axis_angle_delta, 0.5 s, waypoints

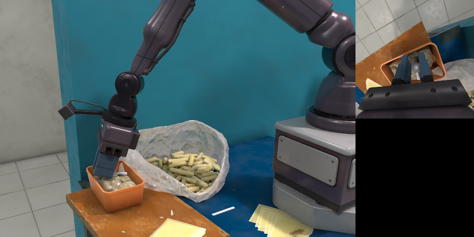R 229 417 84, 9 33 -94, 97 -26 0, 20. Camera -407 615 396, 82 -48 -30, -51 -86 0

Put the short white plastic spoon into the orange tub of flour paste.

position: 0.0 0.0 0.0; rotation: 0.54 0.84 0.03 0.2; gripper: 3.1
